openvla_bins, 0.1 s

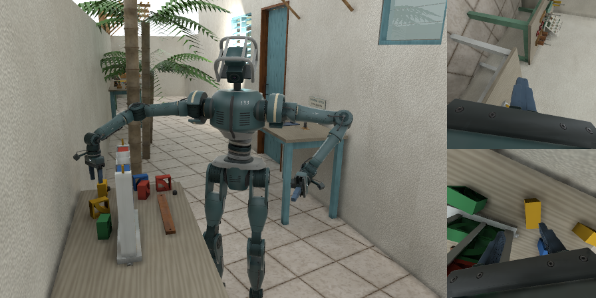R -641 152 1833, 0 96 28, -75 -18 63, 64. L 308 215 1581, -47 55 -69, -17 -83 -53, 0. Base. Camera 865, 0 -96 -27

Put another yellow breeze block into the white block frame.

123 144 139 127 137 130 148 128 128 128 128 128 128 0 128 128 128
